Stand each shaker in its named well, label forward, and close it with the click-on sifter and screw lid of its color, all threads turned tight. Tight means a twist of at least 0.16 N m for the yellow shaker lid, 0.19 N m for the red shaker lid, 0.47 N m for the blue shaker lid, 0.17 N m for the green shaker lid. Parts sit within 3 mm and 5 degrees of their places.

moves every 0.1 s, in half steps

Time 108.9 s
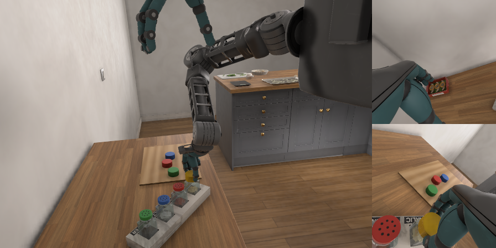C521 R501626450501600501464500593041t515519624i524575625m506576625r490541565e514533502 L499509362501600500590499544096t515512623i521394624m504394625r487393622e565480295

Rt503531491i498485497m499486495r500500497
Rt503532490i498481496m500482495r500500497
hold
Rr500500497
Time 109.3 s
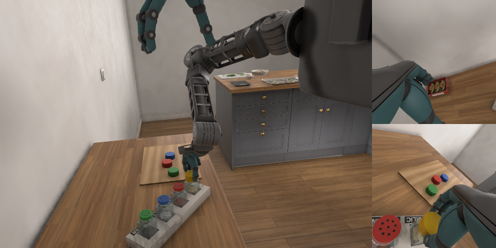C521 R501626450501600501465500594039t515521624i524574625m506574625r490541561e514533502 L499509362501600500590499544096t515512623i521394624m504394625r487393622e565480295

Rr500500497
R500500500500504500500
R500500500500530500500t503533489m500484495r500501497
R498502499500560500500e486506482
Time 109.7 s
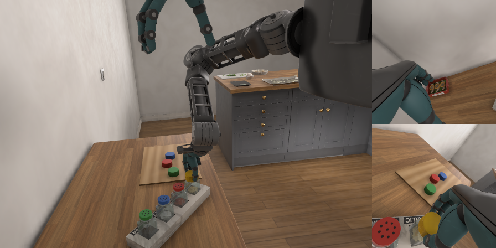C521 R501626450501600501473500596039t514521624i524574625m506574625r490541558e513534502 L499509362501600500590499544096t515512623i521394624m504394625r487393622e565480295

R498502499500588500500
R498500499500604500500r500501499
R498502499500610500500
R499502502500612500500
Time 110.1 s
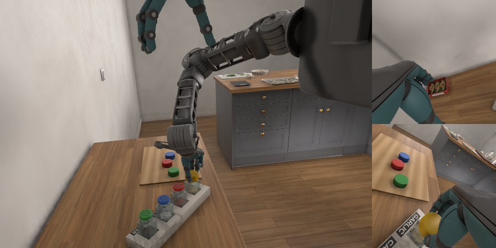C521 R500626450501600501544499590039t513521624i524574625m506575625r490542556e512536499 L499509362501600500590499544096t515512623i521394624m504394625r487393622e565480295

R500502500500612500500
R500502500500612500500
R499502502500612500500
R499502502498610499500
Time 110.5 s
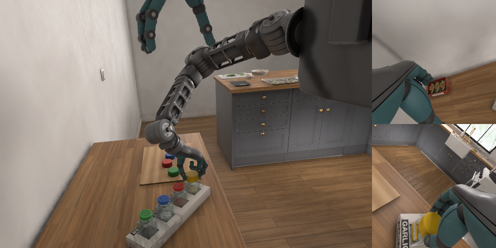C521 R500627450500600501596499527039t514521624i524574625m506575625r490542556e515534504 L499509362501600500590499544096t515512623i521394624m504394625r487393622e565480295

R502502501498610499500
R502502501500608500500
R502500501500596500500
R502500501499580502500t506533490r500501500
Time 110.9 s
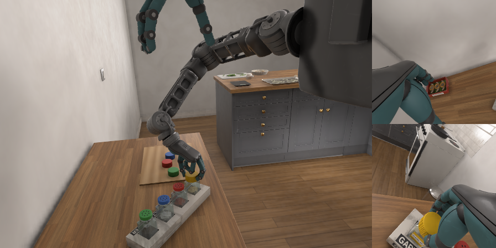C521 R500627450501600501587500450039t514521624i524574625m506574625r490542556e523528513 L499509362501600500590499544096t515512623i521394624m504394625r487393622e565480295

R500502500499562502500
R500500500500548500500
R500500500498542499500
R500502500498540499500
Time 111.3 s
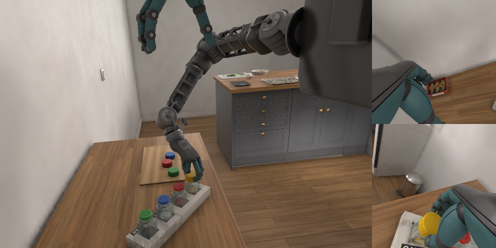C521 R500627450501600501560500420038t513521624i525574625m506574625r490543556e528522517 L499509362501600500590499544096t515512623i521394624m504394625r487393622e565480295

R500500500499530502500
R500500500499520502500t509533489
R500500500500516500500
R498500499500514500500
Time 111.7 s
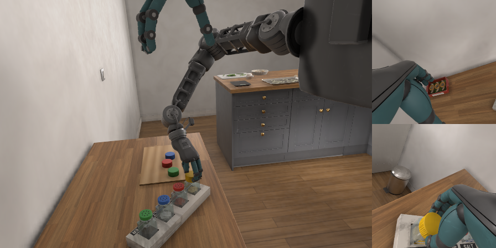C521 R500627451501600501545500411038t511521624i525573625m507575625r490543556e530519519 L499509362501600500590499544096t515512623i521394624m504394625r487393622e565480295

R498500499500514500500
R500500500500496500500t511533489
hold
hold
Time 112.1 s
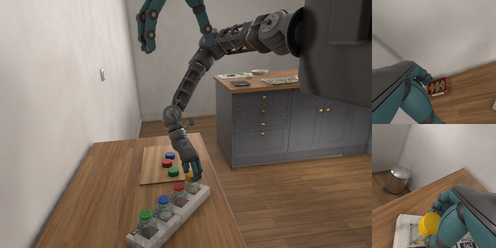C521 R500627450501600501546500411038t513521624i525574625m506574625r490543556e530519519 L499509362501600500590499544096t515512623i521394624m504394625r487393622e565480295

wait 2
Rt506519495i498490498m500491497
Rt501502500i500499500m500499500
Rt500498500i500502500m500502500
Rt500497500i500504500m500504500
Rt501492500i500508500m500508500r500499502
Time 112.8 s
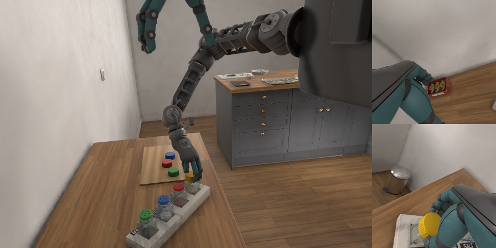C521 R500627451501600501545500411044t512518624i525576625m507577625r490543556e530519519 L499509362501600500590499544096t515512623i521394624m504394625r487393622e565480295

Rt502492500i499508500m500508500r500499505
Rt502495500i499503500m500502500r500499505
Rt501500500r500499505
Rr500499505
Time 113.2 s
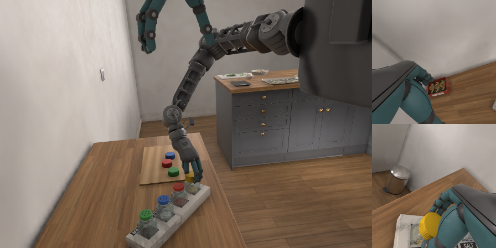C521 R500627451501600501545500411056t514511624i524582625m507582625r490542561e530519519 L499509362501600500590499544096t515512623i521394624m504394625r487393622e565480295

Rr500499504
R500488500r500499503
R500464500500502500500
R494450511500506500500t500496500i500504500m500504500
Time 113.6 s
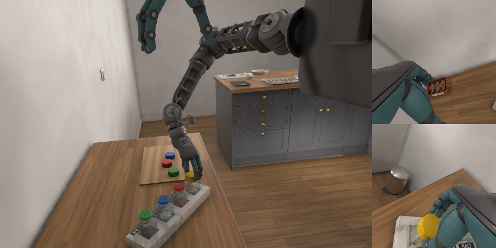C521 R500623451501600501544500410054t514513624i524581625m507581625r490540565e531517520 L499509362501600500590499544096t515512623i521394624m504394625r487393622e565480295

R487452528500512500500
R475466551500520500500
R461488579500530500500
R455508597500538500500
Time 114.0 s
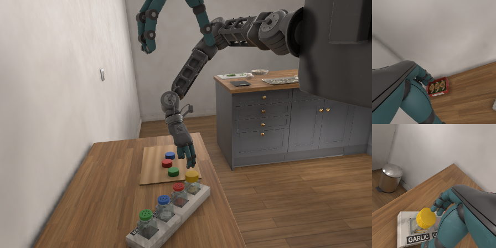C521 R495616461501600501531501405061t514509624i524585625m507585625r490540566e536509523 L499509362501600500590499544096t515512623i521394624m504394625r487393622e565480295

R452524601500542500500t501499500
R452534601500546500500
R452540601500548500500
R453542600500548500500
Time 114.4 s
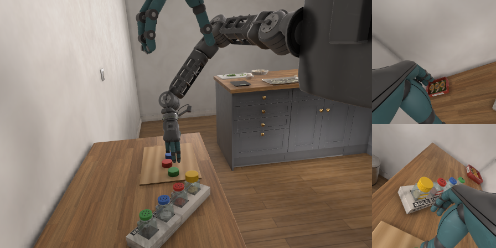C521 R485622483501600500497500400062t515508624i524585625m507585625r490540566e537508524 L499509362501600500590499544096t515512623i521394624m504394625r487393622e565480295

R454546598502546501500
R456548592502540501500
R462546581502534501500
R468542566502526501500
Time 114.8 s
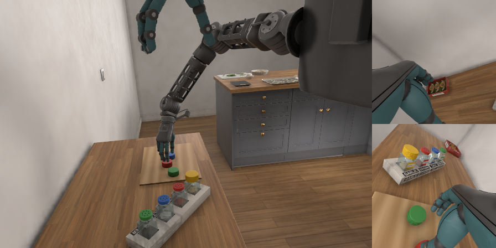C521 R475632503501600500467501406062t515508624i524585625m507585625r490540566e534515522 L499509362501600500590499544096t515512623i521394624m504394625r487393622e565480295

R478534546500518503500
R488524526499510502500
hold
R499502502
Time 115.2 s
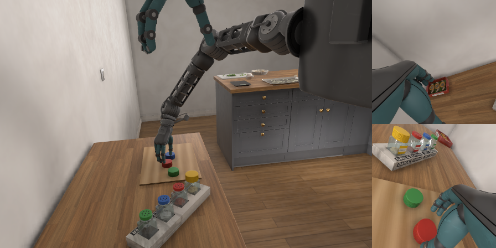C521 R472638510500600500459500409062t515508624i524585625m507585625r490540566e532520520 L499509362501600500590499544096t515512623i521394624m504394625r487393622e565480295

hold
hold
R499516502503500500500t500504500i500498500m500498500
R499532502t501515499i499493500m500493499r500500499
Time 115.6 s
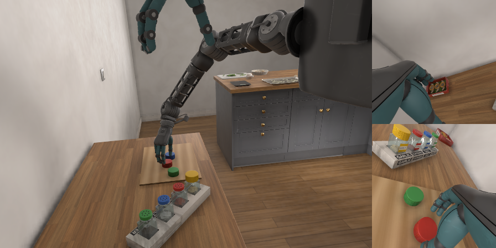C521 R472640511500600501459501409059t515510624i524584625m507584625r490540566e531521520 L499509362501600500590499544096t515512623i521394624m504394625r487393622e565480295

R498534499t500507500i499497500m500497500r499500500
R500526500t501518498i499490500m500491499r500500498
R500514500t499494500i500501500m500501500r500500501
hold
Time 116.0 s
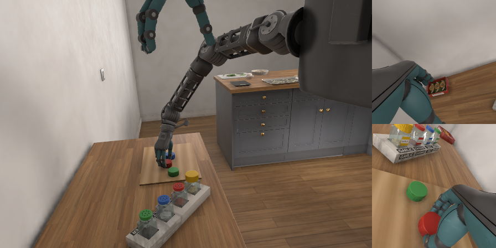C521 R472644511500600501459501409046t515519624i523579626m507579625r490540565e530526518 L499509362501600500590499544096t515512623i521394624m504394625r487393622e565480295

Rt499490501i501503500
Rt500499501i501500500m500489501
Rt501514499i500493500m500494500r500500499
Rt500506500i500495500m500497500r500499500
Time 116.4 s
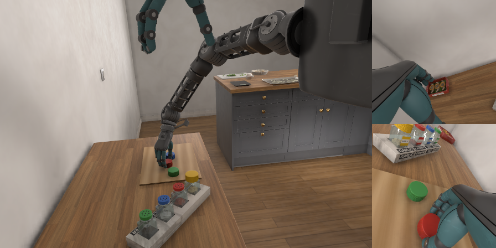C521 R472644511500600501459501409043t515518624i524578626m507575626r490540566e530526518 L499509362501600500590499544096t515512623i521394624m504394625r487393622e565480295

Rt500507500i500491500m500497500r500499500
Rt500510498i499495499m499488497r500500499
Rt502524494i499490498m499482495r500500497
Rt503533490i498487497m499481493
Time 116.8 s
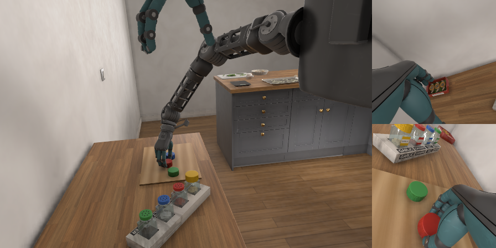C521 R472644511500600501459501409039t515519624i524574625m506572625r490540564e530526518 L499509362501600500590499544096t515512623i521394624m504394625r487393622e565480295

Rt502525493i499492498m500486495r500500497
Rt501524494i499490498m500485495r500500497
hold
Rr500500497
hold
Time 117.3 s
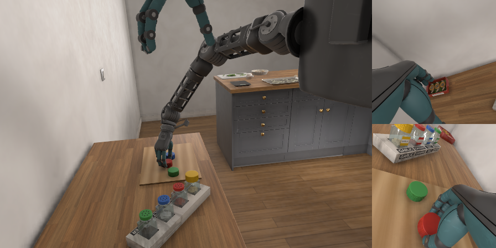C521 R472644511500600501459501409039t516519624i524574625m506572625r490540560e530526518 L499509362501600500590499544096t515512623i521394624m504394625r487393622e565480295

Rr500501497
R500488500500494500500
R500464497500484500500
R501446488500468500500t500524494r500501499
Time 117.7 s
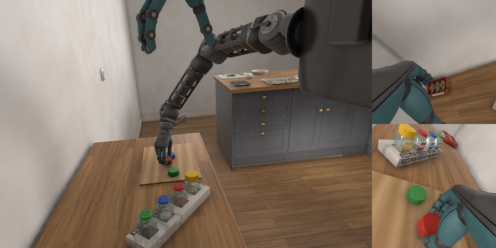C521 R472639510500600501467501406039t516519624i524574625m506572625r490541557e530524519 L499509362501600500590499544096t515512623i521394624m504394625r487393622e565480295

R505440476500448500500
R509444462500434500500t500526493i499489498m500484495r500501499
R510452453501428498500t501529492i498487498m500482494r500501499
R511462451501428498500t502532490i498486497m500480493r500501499
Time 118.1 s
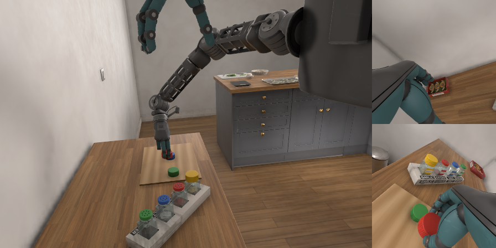C521 R474628501500600502515502401039t515520624i524574625m506572625r490542556e530519520 L499509362501600500590499544096t515512623i521394624m504394625r487393622e565480295

R510468450498428499500t502534490i498485497r500501499
R510474450498428499500
R510478450501428498500t502534489
R513482450501428498500
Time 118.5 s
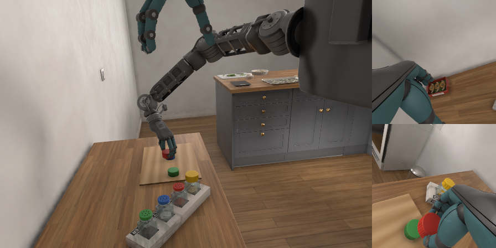C521 R476622491499600501564501423039t514519624i524573625m507572625r490543555e527521517 L499509362501600500590499544096t515512623i521394624m504394625r487393622e565480295

R511484451500428497500e471510478
R511486451500428497500
R508484449500428500500
R511488451500428500500
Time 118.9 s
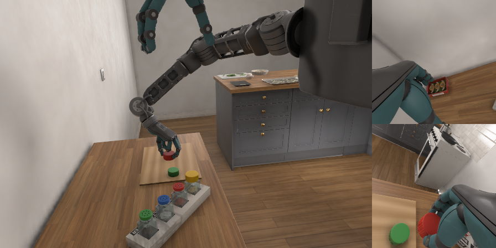C521 R479619480500600500595500468038t514520624i524573625m507572625r490543555e522523513 L499509362501600500590499544096t515512623i521394624m504394625r487393622e565480295

R511490451500428500500
R510492450501428498500t504533490
R510492450500428500500
R511492451500430500500
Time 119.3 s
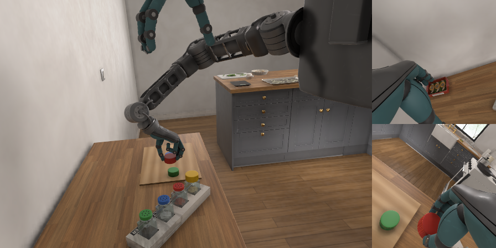C521 R481618469500600500598500522038t515519624i524573625m507572625r490543555e517526508 L499509362501600500590499544096t515512623i521394624m504394625r487393622e565480295

R513492450501430498500
R512494447501428498500
R512496447500428500500
R512496447500430500500
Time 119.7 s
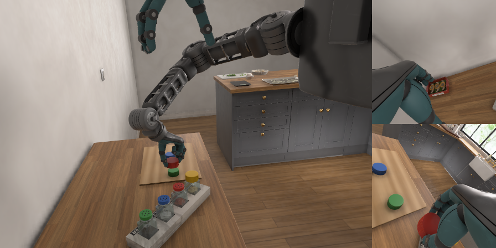C521 R484616458500600500572500569038t515519624i524573625m507572625r490543555e512529502 L499509362501600500590499544096t515512623i521394624m504394625r487393622e565480295

R512496444500430500500
R513500440500428500500
R515502436500428500500
R515504436500432500500e477508463
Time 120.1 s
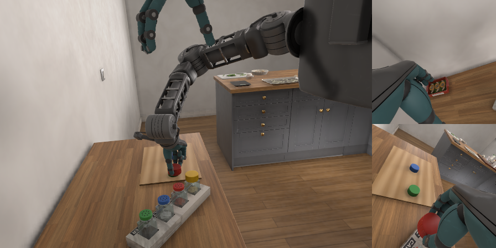C521 R486616445501600500526500597038t515519624i524573625m507572625r490543555e508532496 L499509362501600500590499544096t515512623i521394624m504394625r487393622e565480295

R514506438500438500500
R511510448500450500500
R509516464500464500500t502529491i498488497m499483494
R506514479500478500500t501526493i498490498m499484495
